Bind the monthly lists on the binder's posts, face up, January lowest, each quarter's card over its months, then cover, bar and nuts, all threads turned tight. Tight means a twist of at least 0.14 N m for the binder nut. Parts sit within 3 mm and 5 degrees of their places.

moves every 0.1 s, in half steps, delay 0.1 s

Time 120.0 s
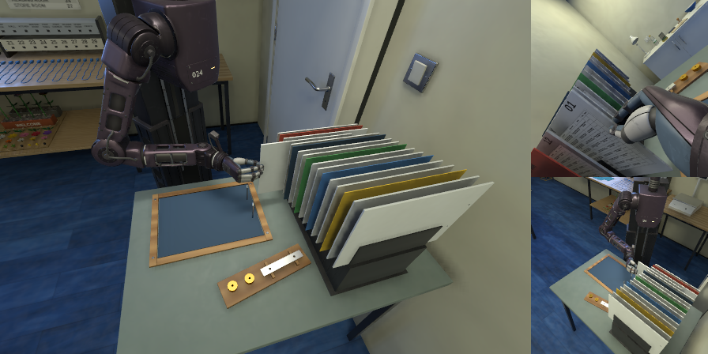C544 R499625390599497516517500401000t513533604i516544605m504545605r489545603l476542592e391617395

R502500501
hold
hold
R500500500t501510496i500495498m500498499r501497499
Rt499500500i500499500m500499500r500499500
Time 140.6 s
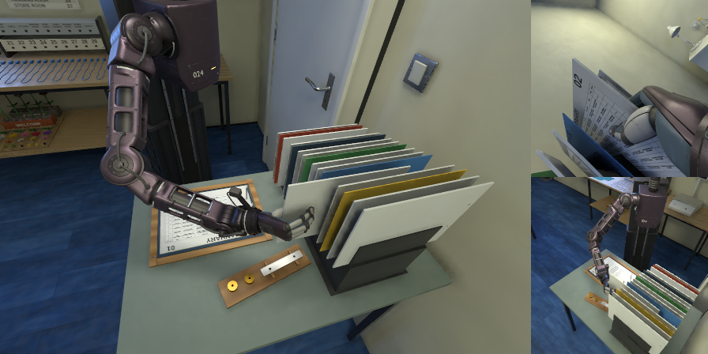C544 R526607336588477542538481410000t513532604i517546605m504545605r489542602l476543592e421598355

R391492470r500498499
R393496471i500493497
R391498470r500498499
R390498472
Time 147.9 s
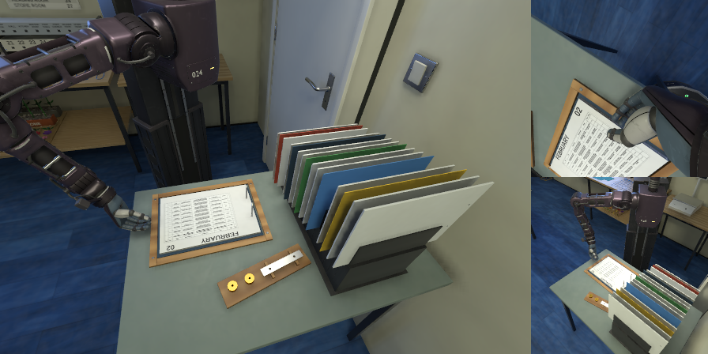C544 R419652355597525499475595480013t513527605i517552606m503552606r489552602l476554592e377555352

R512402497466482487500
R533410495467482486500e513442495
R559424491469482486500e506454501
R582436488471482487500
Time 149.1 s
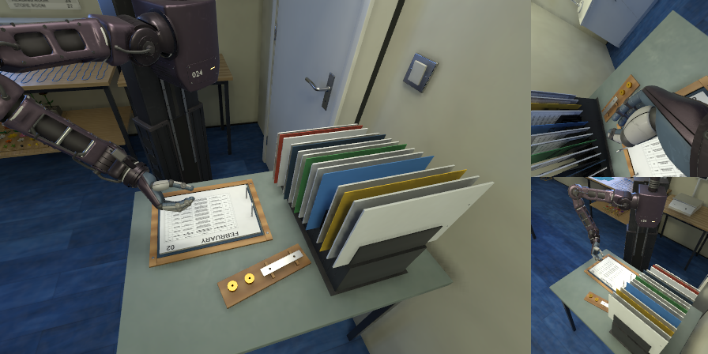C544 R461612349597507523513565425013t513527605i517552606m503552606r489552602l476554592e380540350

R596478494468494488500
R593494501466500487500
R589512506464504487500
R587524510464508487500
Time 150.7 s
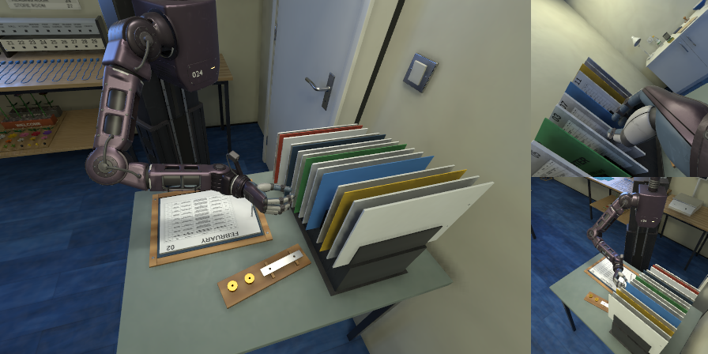C544 R520615355599496516516500401013t513527605i517552606m503552606r489552602l476554592e410604362

R499500502
hold
R499500502
hold
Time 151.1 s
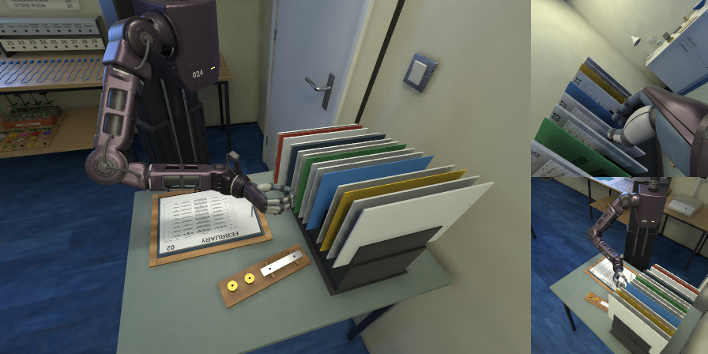C544 R520615355599496516516500401013t513527605i517552606m503552606r489552602l476554592e410604362

hold
R522500510
R543500516
R557500520
R555498519
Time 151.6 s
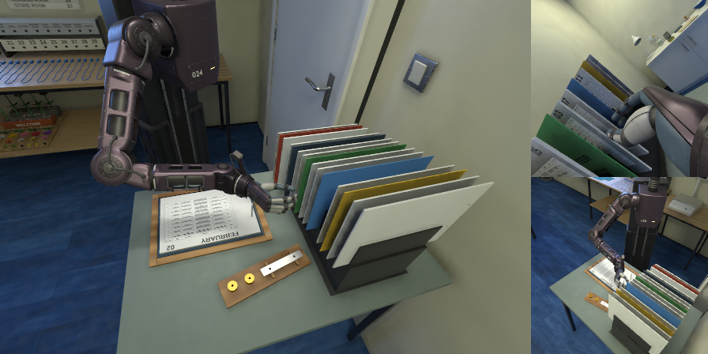C544 R524615356599496516516500401013t513527605i517552606m503552606r489552602l476554592e413606363

R534498513
R513500506
hold
hold
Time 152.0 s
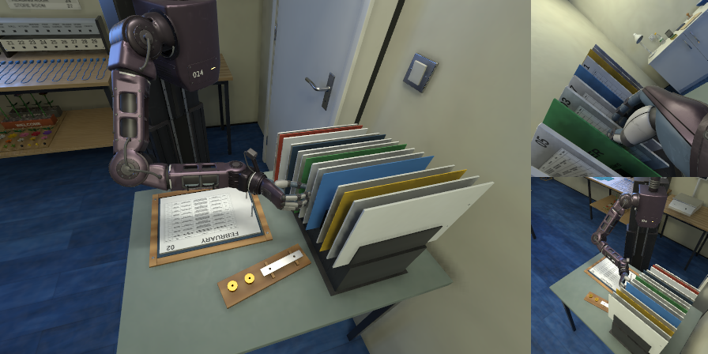C544 R531615358599496516516500401013t513527605i517552606m503552606r489552602l476554592e420608365

hold
Rt500506500i500493500m500494500r500496500l501495500
R502498501
R504498502t500507499i500493499m500494499r500495500l500495500
Rt500506499i500494499m500494499r500495500l500495500
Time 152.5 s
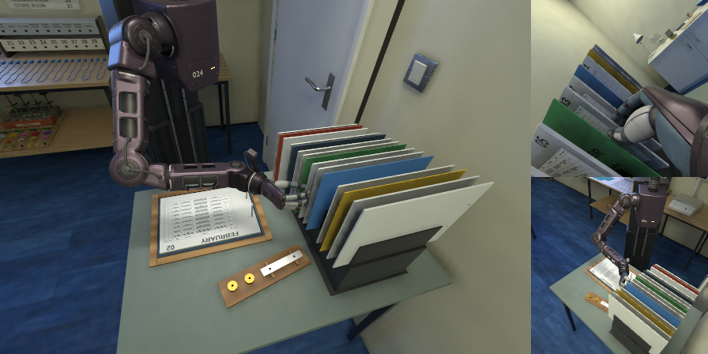C544 R531615358599496516516500401005t513531605i518548606m503548606r489549602l477551592e420608365

R501500503t501506498i500495498m500498499r500492500l500492500
Rt502514495i499492497m500497498
R497500501t503522490i499489495m500496497r501497499
R489500500r501495498
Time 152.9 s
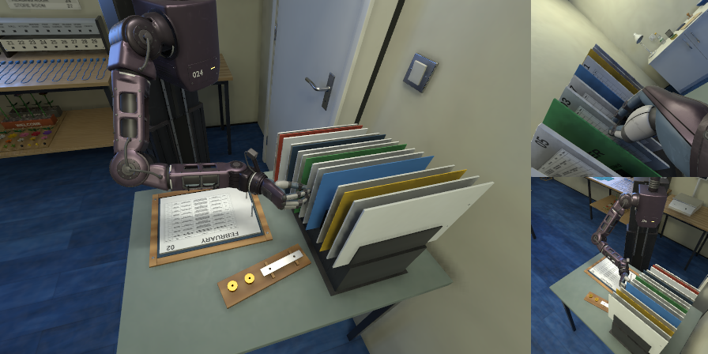C544 R532615358599496516516500401000t513532605i518544605m503545605r489544603l476543592e421608365

R455500489t502522490i499489495m501495498l500499500
R418500478t502521491r501495498
R396500472r501494498e406458475
R400498474
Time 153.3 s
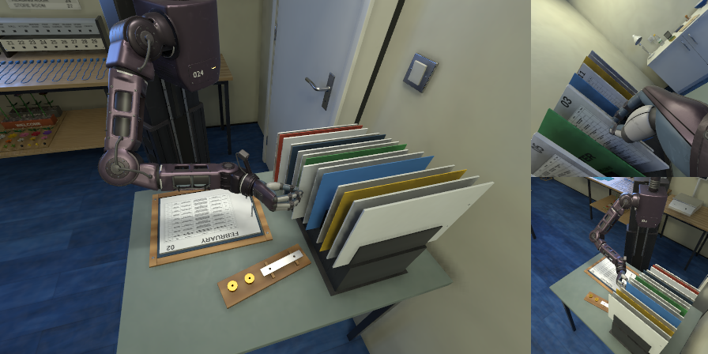C544 R523615356599497516516500401000t512533604i516545605m504545605r489545603l477541592e412606363

R439498484
R478498495
Rr502493497
R501500503
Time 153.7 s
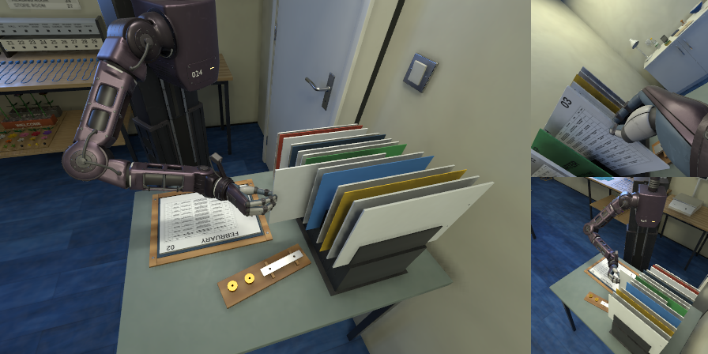C544 R509615352599497516516500401000t512533604i516544605m504545605r488545603l477541592e401599360

hold
Rt502518492i501490496m500496498r501494497
Rt501508498i501496499m500498500r500498499
R499500502t500499500i500501500m500501500r500501500l500501500
R497500501t500497500i499503500m500503500r500503500l500503500
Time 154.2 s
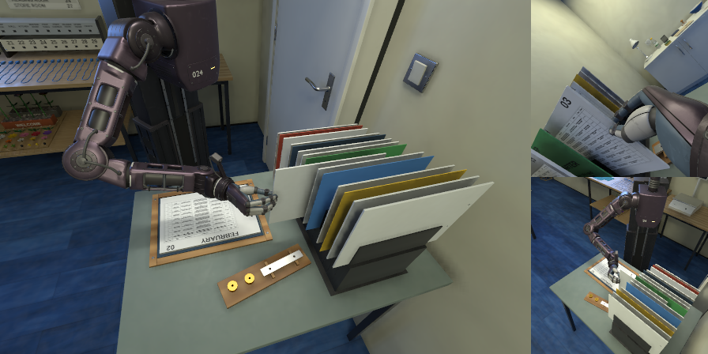C544 R509615352599496516516500401000t512532605i517545606m504545606r488545603l477541592e400599360

Rt500496500i499505500m500505500r500505500l500505500
R515500505497492492500t500495500i499507500m500506500r501508499l500512500
R537500510492484483500t500496500i501505500
R554502512488478477500r501503499l500507500
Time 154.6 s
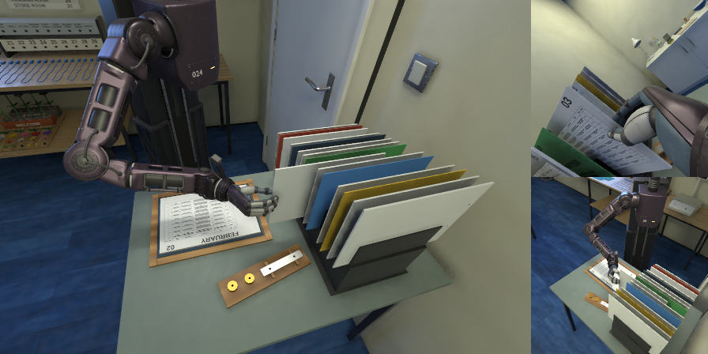C544 R511615352598493520520498402011t512528605i516551605m504551605r489551603l477549592e401600361

R557502514488476477500l500503500
R557504514488476477500
R555502515488476477500
R538500512492482483500
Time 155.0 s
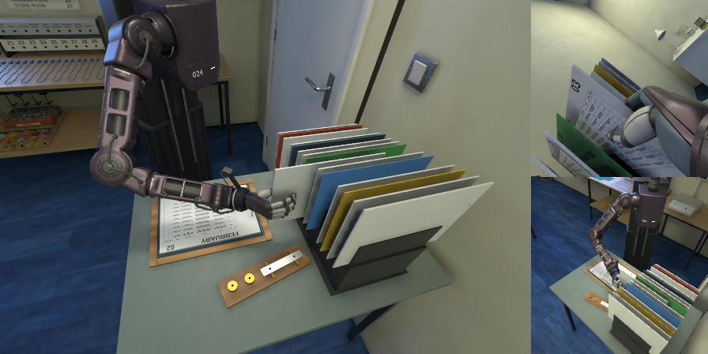C544 R522615355591480536534485407013t512526605i517552605m504552605r490553602l477554592e413604362

hold
hold
hold
hold
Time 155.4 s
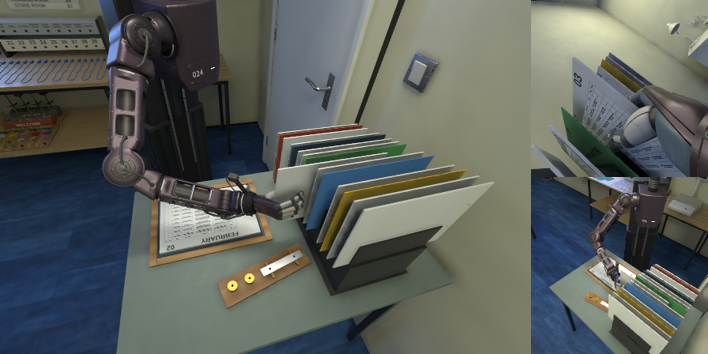C544 R525615356587476542539481410014t512526605i517552605m504552605r490553602l477554592e420604361

hold
R504500502t500506500i500495500m499495500r500495500l500495500
hold
R505500504t500506500i500494500m500495500r500495500l500494500
Rt500506500i500494500m500494500r500495500l501494500
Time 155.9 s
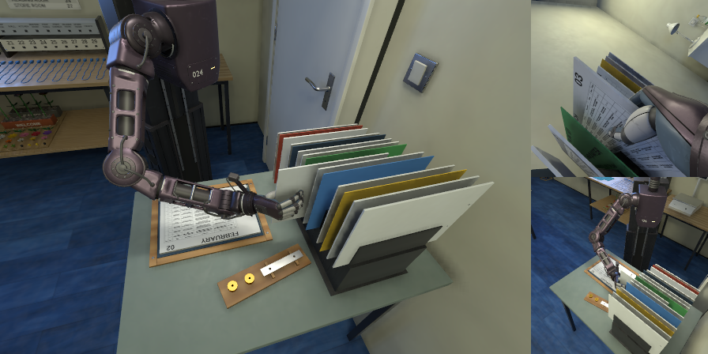C544 R526615356588476542539482410005t512531605i517549606m503548605r490549602l476550592e420604361

R505498504t500501500i500499500m500495500r500495500l501495500
Rt500503499i500496499m500499500r500494500l500495500
R505498504t501509496i500494497m500499498
R499496502t502515494i500491496m501498497r500497500l500498500
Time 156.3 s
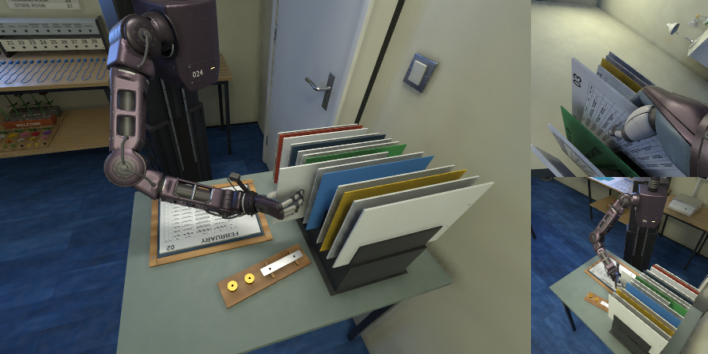C544 R526615357588476542538482409002t512532605i517547606m503545606r490543602l477544592e420605361

R470486494t502515494m501497498r500497499
R435476483
R408476475r501497498
R398482473
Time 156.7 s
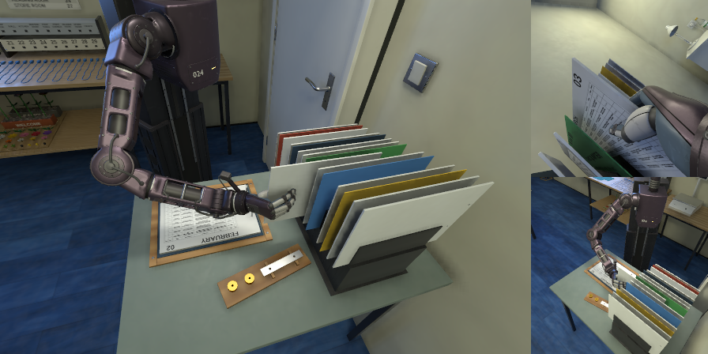C544 R518612354588477542538482409000t513533604i518546605m504545605r489542603l477542592e414602360

R393492471
R393496471
R389498469
R391498470
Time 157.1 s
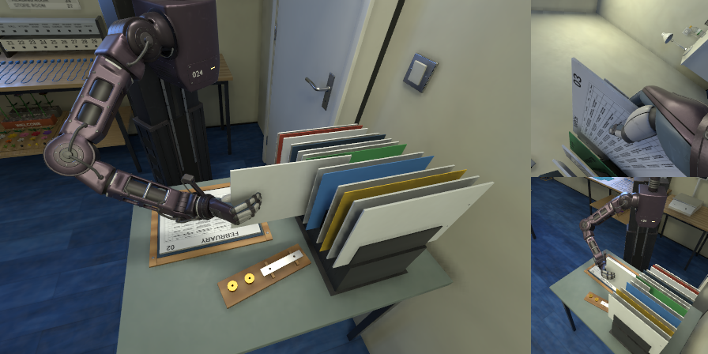C544 R496611348588477542538482409000t513533604i518546605m504545605r490542602l477542592e397592355

R393498471
R399500476504500500500
R416502488514500502500
R434504502522500505500i499491496m500499499r500499500
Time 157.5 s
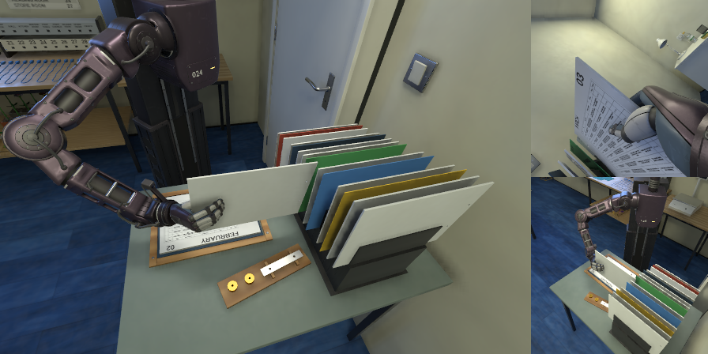C544 R474611342588477541538484409000t513533604i518547605m504545605r490541602l477542592e386580354

R450506515530502506500
R462508523535502509500
R469508526539502510500
R471508527539502510500
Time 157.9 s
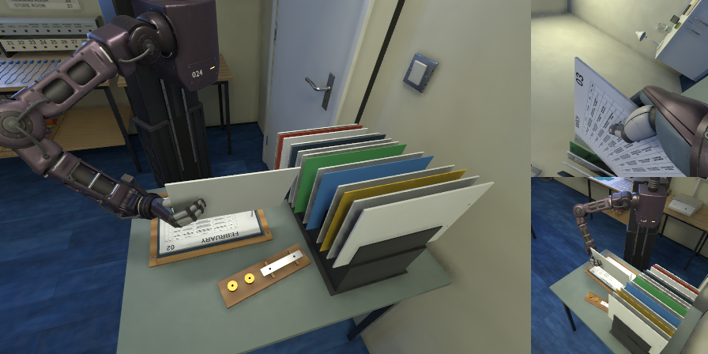C544 R464613345590474535538507408000t513534604i518547605m504545604r490542602l477542592e381571353

R469508526539502510500
R469508526539502510500
R469508526539502510500
R471510527537502510500
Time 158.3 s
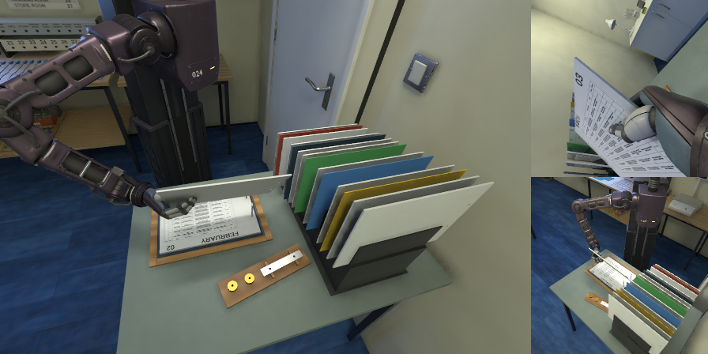C544 R458615349593473526534535413000t513534604i518547605m504545604r490542602l477542592e378564353

R471512527537502510500t501513495i499490497r500497499
R472514525539502510500
R473520523539502510500
R475524522538502512500
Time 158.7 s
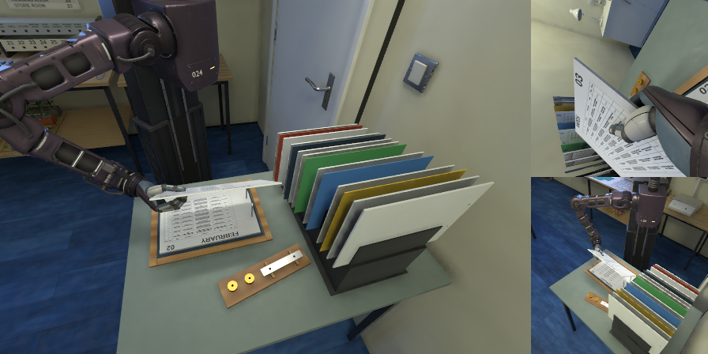C544 R452617354595475517529560425000t513534604i517547606m504546605r489542602l477542592e378558352

R474526524538502512500
R474526524539502510500r501496498
R475528522539502510500
R478528521537502510500
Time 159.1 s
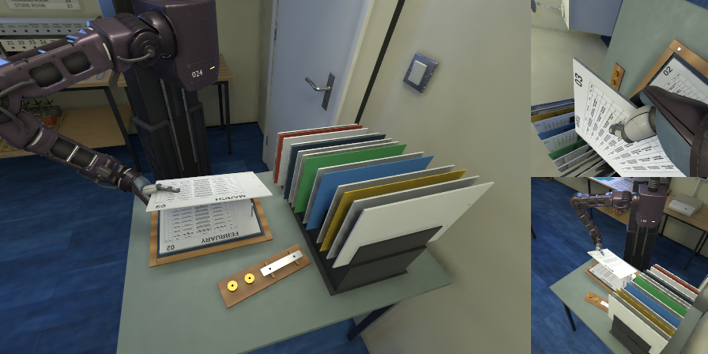C544 R446623358597479509522580444000t513534604i517547606m504546605r489542602l477542592e377555352

R479532519536502511500
R482538516536502511500
R489548510536502511500
R497552507534502508500
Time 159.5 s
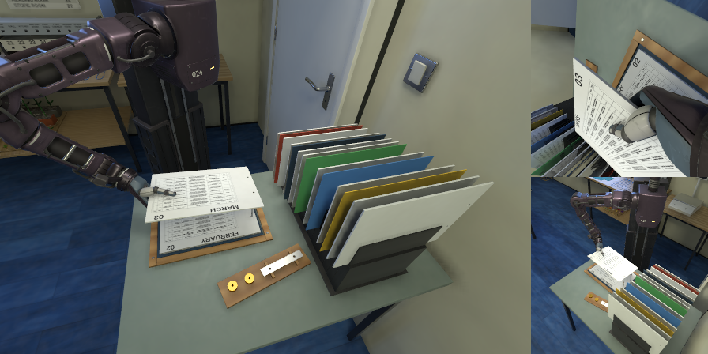C544 R442631361599486502514593467000t513534604i517547606m504546605r489542602l477542592e377555352

R501536503522500505500
R502514501
hold
hold
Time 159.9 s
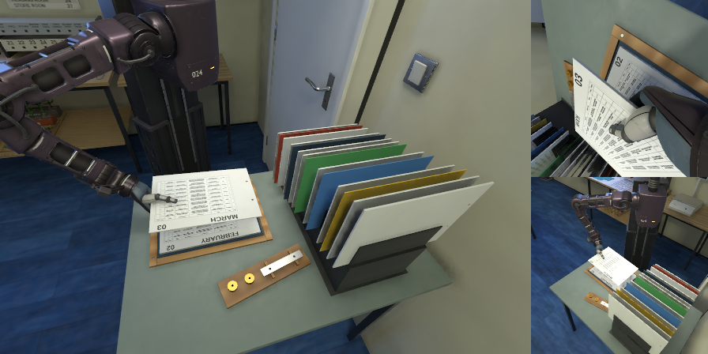C544 R441637362599489500510597480000t513534604i517547606m504546605r489542602l477542592e377558353

hold
Rm499499500
hold
R504498502
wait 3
R501506503
R500514504
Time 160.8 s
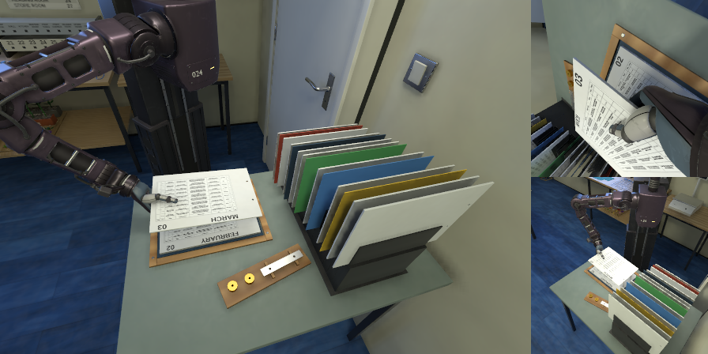C544 R441637362599490501510597479000t513534604i517547606m503546605r489542602l477542592e377558353

R500512504503498499500
hold
Rt500512496i499489496r501495497
hold
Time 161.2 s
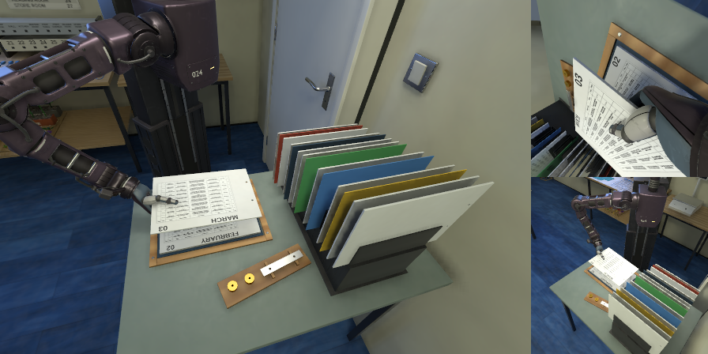C544 R441639362599489501511597480000t513534604i517547606m503546605r489542602l477542592e376560353

hold
R502504501
R502508501498500499500
R504512502
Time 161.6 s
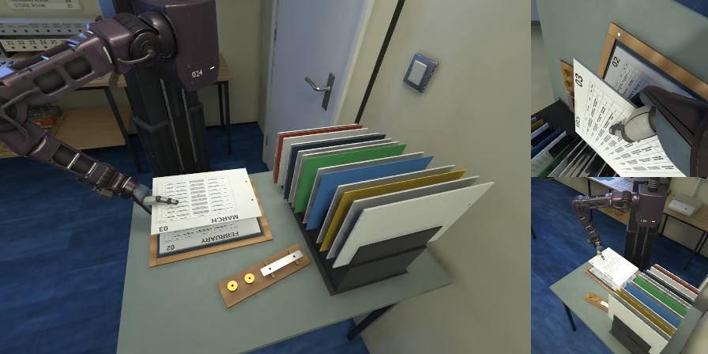C544 R441640362599489501511597480000t512534604i516547606m503546605r489541602l477542592e376561353

R504514502
R501516503
R501516503
R502510501
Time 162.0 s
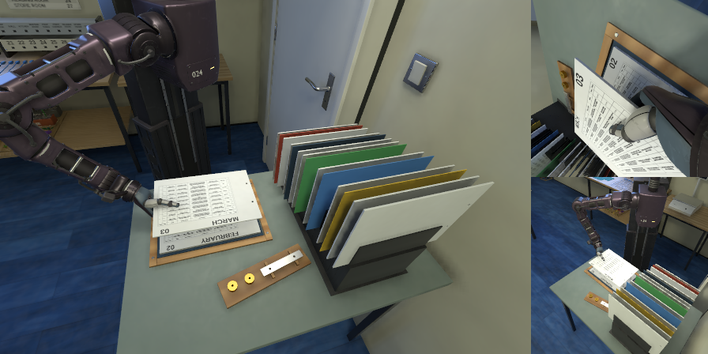C544 R441643362599489501511597479000t512533605i516547606m503545605r489541601l477542592e376564354

R502504501t500513495r501497499
Rm501497499
R502500501501502503500
hold
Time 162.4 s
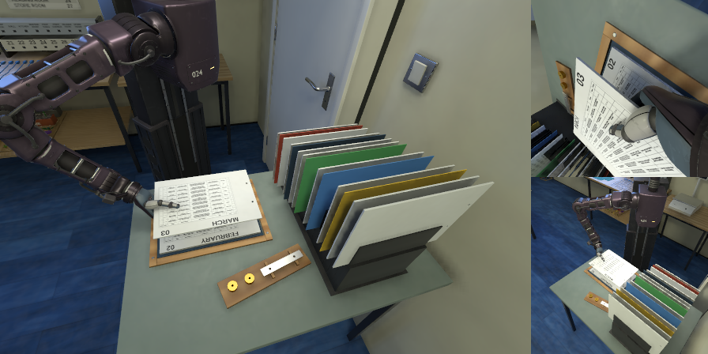C544 R441644362599489501511597479000t512533605i516546606m503545605r490541602l477542592e376565355

R502498501
hold
R501498503499500502500
R501500503498500506500
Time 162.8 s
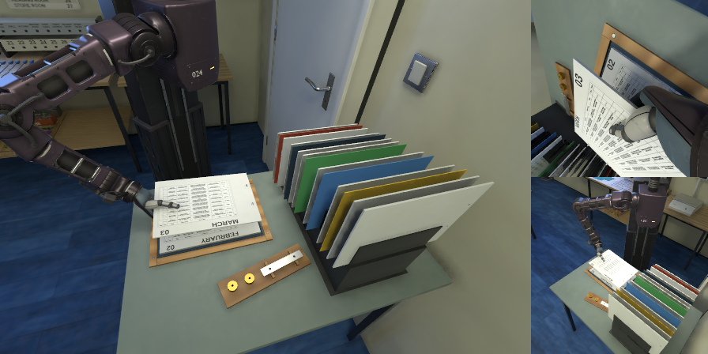C544 R441644362600490501510597480000t512533605i516546606m504545605r490541602l477542592e376565355

hold
R501498503499498502500
R501498503
hold
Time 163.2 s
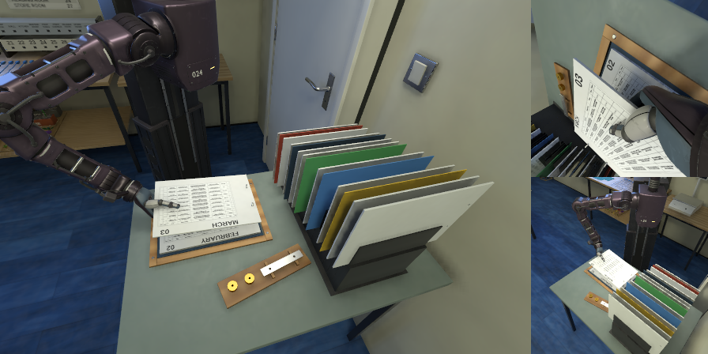C544 R441644362600493501507597478000t512533605i516546606m504545605r490541602l477542592e376564354

hold
R496518498501502507500t500507498i500495498m500499499r500498499
R490532498503502514500t501500500i500499500m500499500r500499500
R478530495506500520500t500498500i500502500m500502500r500502500l500502500
R466520492509502524500t500496500i500504500m500505501r500505500l499504500
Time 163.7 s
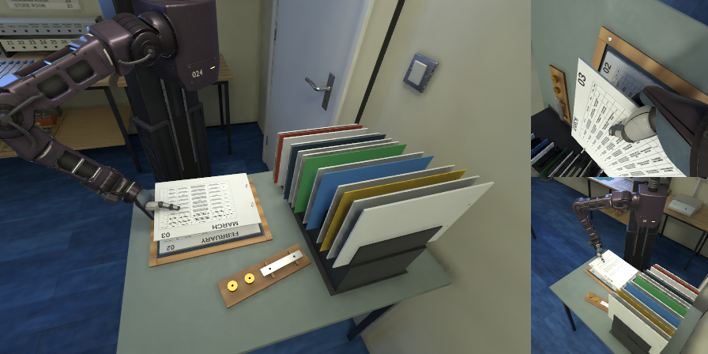C544 R440648362600498501502598479001t512532605i516547606m504545605r489541602l477542592e376565355

R459510489509502526500t500494499i500507499m500507500r500508500l500512500
R454506486504502526500i501505500m500506500r500508500l500508500
R450506485500500524500t500497500r500508499l500507500
R447506486498500521500i501500500r501506499l500503500
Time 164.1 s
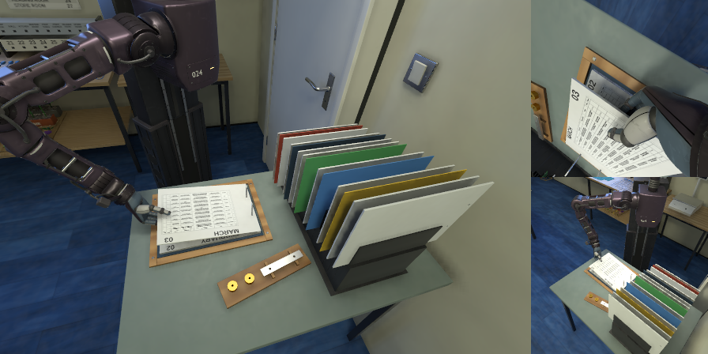C544 R432651360599515500486598484013t512527604i517553606m504552605r489550603l476551592e376560353

R449500487494500513500i501498499r500502500
R452492486494498508500t500501500r500499500
R463474490490496502500m500498500
R475454493485492495500
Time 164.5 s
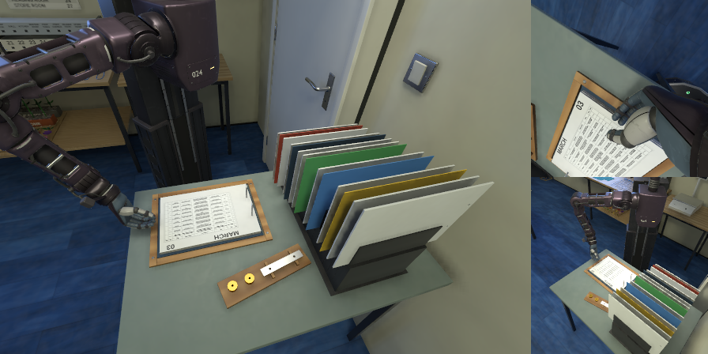C544 R421652357597525500475595482014t512526605i518552605m504553605r489554602l476554592e377554352

R492432499476488490500r500499500
R508420501471484487500
R529422508468484488500e507458499
R551436513469484486500
